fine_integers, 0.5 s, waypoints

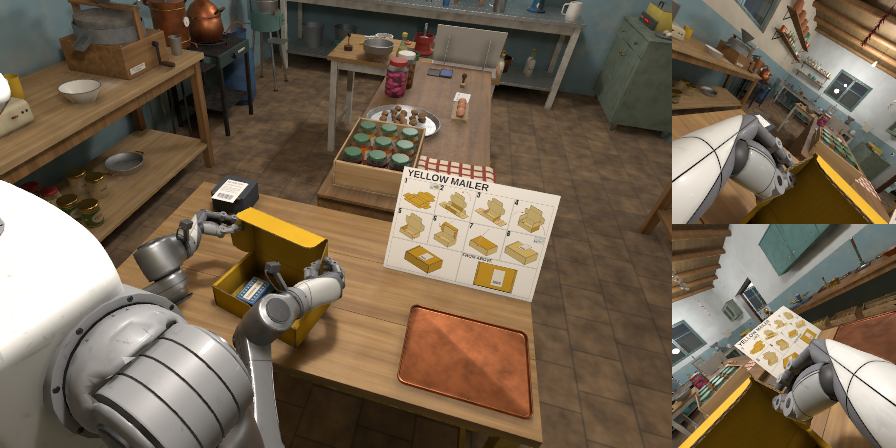R 573 -87 194, 78 52 -34, 56 -83 0, 0, tips 17 41 134, 25 57 135, 7 57 134, -11 56 130. L 570 169 195, 79 -50 -34, -54 -84 0, 0, tips 17 -40 134, 25 -56 136, 6 -56 134, -11 -59 131. Base. Camera -33 -444 885, 68 37 -63, 51 -86 5
57261,-8681,19350,-22264,-6806,-15690,0,1704,4124,13385,2485,5715,13494,659,5650,13437,-1134,5640,13024,56971,16947,19535,22462,-6557,15764,0,1686,-4001,13361,2499,-5617,13606,582,-5566,13429,-1142,-5923,13103,0,0,0

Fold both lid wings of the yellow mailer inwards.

53739,-6767,16575,-22658,-6246,-15897,33,1818,5389,12944,2354,5013,13278,581,5434,13322,-1130,5596,13029,53499,14890,16680,22815,-6010,15994,0,1788,-5221,12972,2263,-4486,13139,582,-5466,13429,-1142,-5812,13104,12,-2,-4
